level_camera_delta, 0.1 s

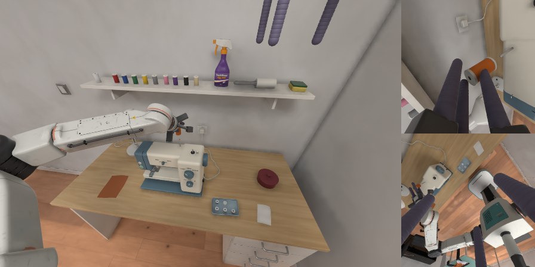R 170 2 340, 0 100 0, 99 0 -14, 116. L -114 373 581, 12 62 78, -9 79 -61, 35. Camera 794, 0 59 81, 100 0 0

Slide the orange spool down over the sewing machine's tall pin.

R500500500500500500500 L500516500500500500497
